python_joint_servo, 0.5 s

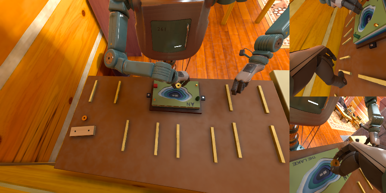R joints 61 10 -62 91 84 -84 -48, 370 56 116, -1 0 -100, -46 89 0, 23, tips 16 27 124, 24 64 125, 6 65 125. L joints 95 94 -114 132 38 -22 15, 416 328 139, 45 11 -89, -65 72 -24, 28, tips 16 -17 107, 16 -76 107, 6 -43 74. Torso joints 377. Base. Camera 745 -11 722, -44 -16 -89, -11 99 -12
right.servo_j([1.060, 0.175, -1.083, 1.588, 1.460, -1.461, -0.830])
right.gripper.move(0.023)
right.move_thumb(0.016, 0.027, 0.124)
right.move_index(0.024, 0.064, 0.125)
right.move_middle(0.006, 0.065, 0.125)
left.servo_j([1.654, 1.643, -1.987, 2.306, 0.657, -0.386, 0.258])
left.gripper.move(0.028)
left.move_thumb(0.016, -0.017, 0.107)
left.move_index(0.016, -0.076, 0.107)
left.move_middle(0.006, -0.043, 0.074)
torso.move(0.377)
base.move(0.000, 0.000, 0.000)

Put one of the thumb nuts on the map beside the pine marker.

right.servo_j([1.186, -0.143, -1.301, 1.215, 1.612, -1.414, -1.138])
right.gripper.move(0.008)
right.move_thumb(0.017, 0.042, 0.120)
right.move_index(0.023, 0.058, 0.124)
right.move_middle(0.006, 0.057, 0.122)
left.servo_j([1.654, 1.642, -1.987, 2.307, 0.656, -0.385, 0.259])
